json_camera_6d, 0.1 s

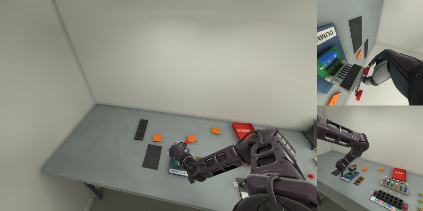R 97 233 723, 23 -13 96, -96 -18 20, 21, tips 13 16 105, 13 62 105, 5 36 62, -8 34 53, -18 34 48. Base. Camera 759, 0 -75 -66
{"arm": {"position": [0.097, 0.233, 0.723], "rotation": [-0.148, 0.974, 0.170, -0.963, -0.182, 0.201], "gripper": 0.021, "thumb": [0.013, 0.016, 0.105], "index": [0.013, 0.062, 0.105], "middle": [0.005, 0.036, 0.062], "ring": [-0.008, 0.034, 0.053], "little": [-0.018, 0.034, 0.048]}, "base": [0.000, 0.000, 0.000]}

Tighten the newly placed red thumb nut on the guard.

{"arm": {"position": [0.100, 0.233, 0.722], "rotation": [0.026, 0.988, 0.154, -0.998, 0.034, -0.047], "gripper": 0.020, "thumb": [0.012, 0.016, 0.105], "index": [0.013, 0.062, 0.106], "middle": [0.005, 0.037, 0.061], "ring": [-0.008, 0.034, 0.055], "little": [-0.018, 0.034, 0.049]}, "base": [0.000, 0.000, 0.000]}
